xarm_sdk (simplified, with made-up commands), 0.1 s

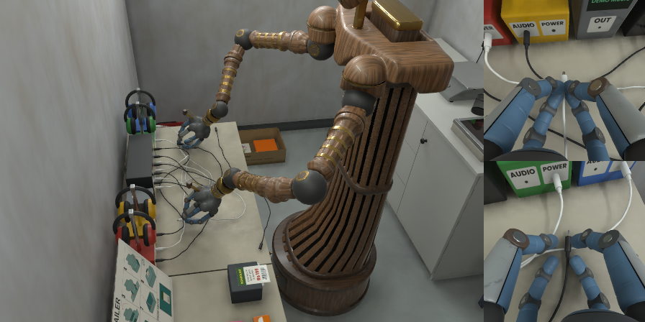R 747 -291 35, 68 -15 -72, -65 -58 -49, 33, tips 0 -27 179, 27 0 179, 0 27 179, -27 0 179. L 755 271 58, 69 -5 -72, 46 -74 49, 4, tips 0 10 178, 10 -1 177, 2 -13 178, -12 2 178. Base. Camera 723 1539 1381, -12 -76 -63, -99 15 1
right.set_servo_cartesian([747.0, -290.5, 35.3, -145.9, -29.5, -66.9])
right.set_gripper_position(146)
right.move_thumb(0.0, -26.5, 178.6)
right.move_index(26.6, 0.2, 178.8)
right.move_middle(0.1, 26.5, 178.7)
right.move_ring(-26.8, -0.2, 178.8)
left.set_servo_cartesian([755.4, 271.4, 58.0, 145.7, -29.6, 50.1])
left.set_gripper_position(17)
left.move_thumb(0.0, 10.1, 177.6)
left.move_index(10.1, -0.5, 176.7)
left.move_middle(2.2, -13.3, 178.4)
left.move_ring(-12.4, 2.2, 178.2)
base.move(0.0, 0.0, 0.0)

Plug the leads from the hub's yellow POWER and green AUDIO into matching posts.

right.set_servo_cartesian([750.4, -294.2, 34.4, -145.9, -29.5, -68.3])
right.set_gripper_position(119)
right.move_thumb(0.0, -21.5, 178.6)
right.move_index(21.6, 0.2, 178.8)
right.move_middle(0.2, 21.5, 178.7)
right.move_ring(-21.8, -0.2, 178.8)
left.set_servo_cartesian([755.5, 271.3, 57.9, 145.7, -29.6, 50.1])
left.set_gripper_position(0)
left.move_thumb(0.0, 2.2, 172.8)
left.move_index(-1.1, 0.0, 170.0)
left.move_middle(0.1, 0.6, 170.2)
left.move_ring(2.1, 0.4, 169.9)
